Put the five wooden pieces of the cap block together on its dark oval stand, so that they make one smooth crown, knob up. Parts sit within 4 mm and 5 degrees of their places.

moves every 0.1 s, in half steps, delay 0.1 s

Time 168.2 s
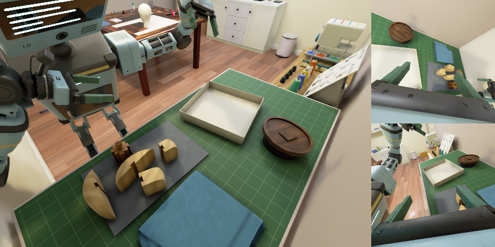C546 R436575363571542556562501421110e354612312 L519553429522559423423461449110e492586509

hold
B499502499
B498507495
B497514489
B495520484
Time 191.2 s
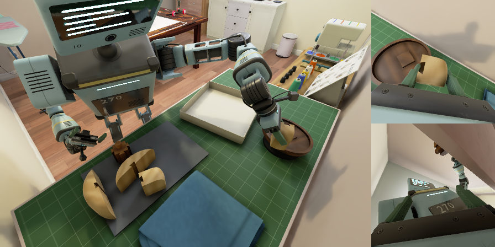C546 R392643380571431485570566528110e310642438 L591618352564574479469500405059e557573440

L534496509498464499500
L535496511500464500500
L535496511500462500500
L532496511500462500500e487492459
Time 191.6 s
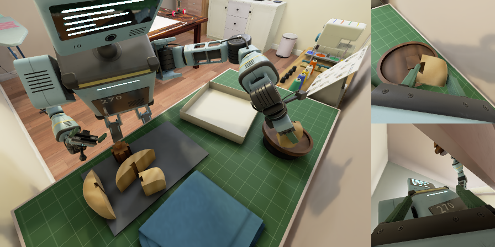C546 R392643380571431485570566528110e310642438 L599617354568574498497500400059e556573432

L532496511501464498500e485492455
L538496510501464498500
L542502511500464500500
L550510512498468499500
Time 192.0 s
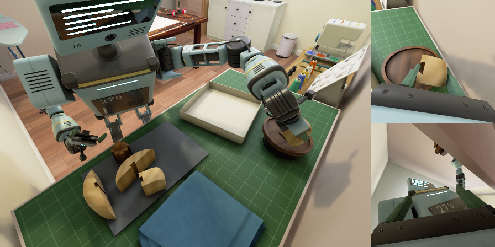C546 R392643380571431485570566528110e310642438 L607617356565574517525500403059e552573422

L554518513500474497500
L539522509501484498500
L519522502
L507514501
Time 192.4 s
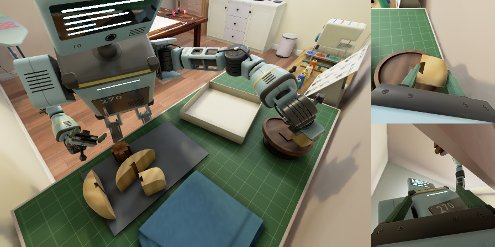C546 R392643380571431485570566528110e310642438 L615621358562574526538500408059e550576415

hold
L500500500
hold
L500500500
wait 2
L498502499
L498504499
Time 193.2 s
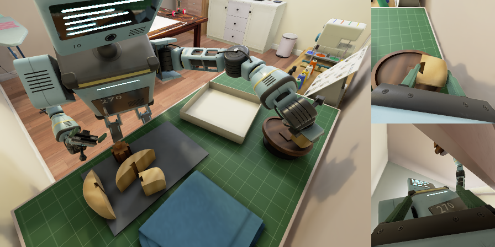C546 R392643380571431485570566528110e310642438 L616623358563573526538500407059e550577415

L498506499
L498506499497500500500
L498506496
L498506496
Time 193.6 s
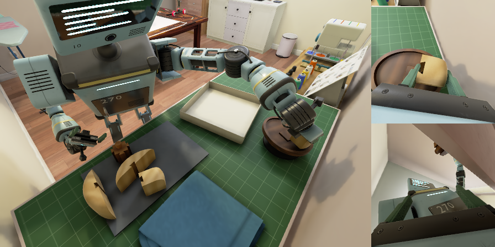C546 R392643380571431485570566528110e310642438 L616624358563574525538499407059e551578415

L500508497
L500508500
L500508500
L500508500
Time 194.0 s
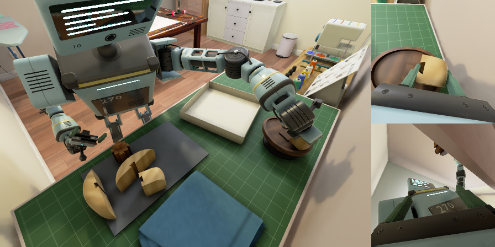C546 R392643380571431485570566528110e310642438 L616626358563574525538499407059e550579414

L500506500
L498506499
L500508500
L500506500
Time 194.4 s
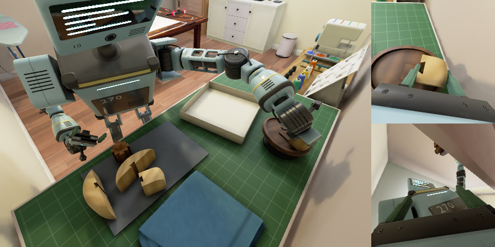C546 R392643380571431485570566528110e310642438 L616628358563574525538499407059e551580414

L499504502
hold
L500504500
hold
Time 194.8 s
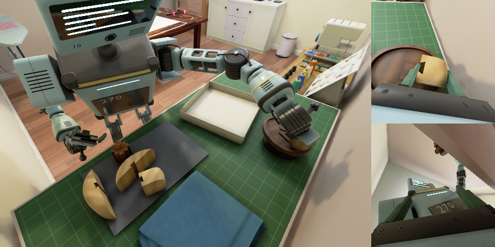C546 R392643380571431485570566528110e310642438 L615628358563573525538499407059e551580415

hold
L500500500500500500500
hold
hold
hold
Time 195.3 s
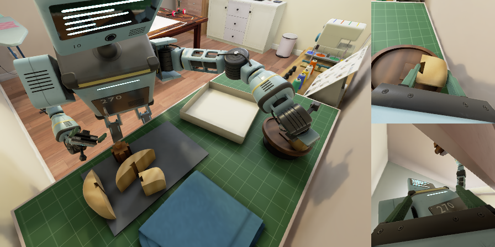C546 R392643380571431485570566528110e310642438 L616628358563573525538499407059e551580414

L500500500500500500514
hold
hold
hold
L500494500
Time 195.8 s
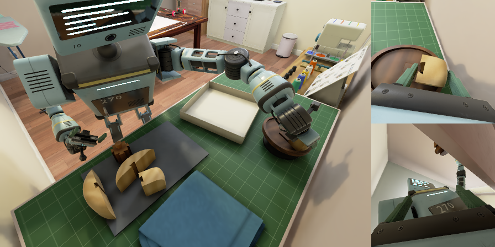C546 R392643380571431485570566528110e310642438 L616628358563573525538499407073e551580414

L500476500
L496454499
L481430495499502502500
L458428489500508503527
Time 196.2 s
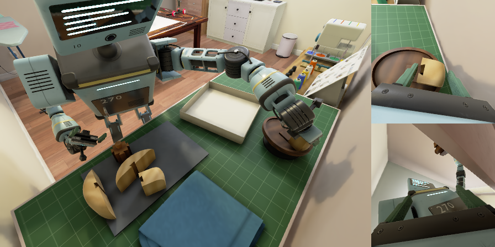C546 R392643380571431485570566528110e310642438 L615623358563574525538499407073e550578415

L428450480500516503500
L407480475499524504500
L396496472499530504500
L395506471499532507500e505488522
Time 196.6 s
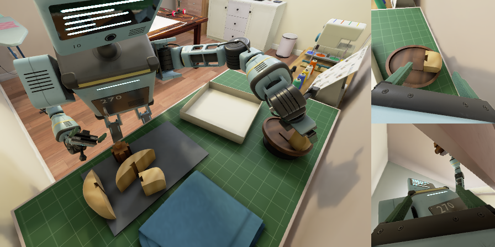C546 R392643380571431485570566528110e310642438 L598612353564575515524499403100e552570422

L396512469499534507500e501488511
L394512468499534507500e499490504
L395510471501534508500
L393510470502534507500
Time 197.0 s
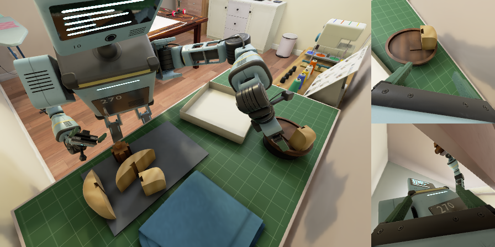C546 R392643380571431485570566528110e310641438 L575614346563578498498499400100e552568423

L393512470502534507500
L393510470502534507500e490492481
L395510471502534507500e488490480
L392510471502536507500e485490475
